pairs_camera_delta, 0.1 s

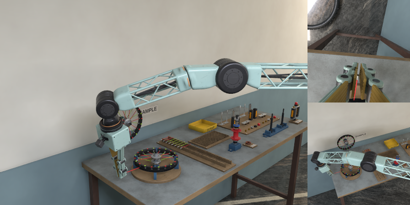R -141 300 1325, 10 87 49, -67 -31 68, 5. Base. Camera 733, 0 -96 -28

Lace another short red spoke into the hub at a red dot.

position x=-5 y=-2 z=+11 rotation rx=+0.5 ry=-0.2 rz=+0.4 grip=-5
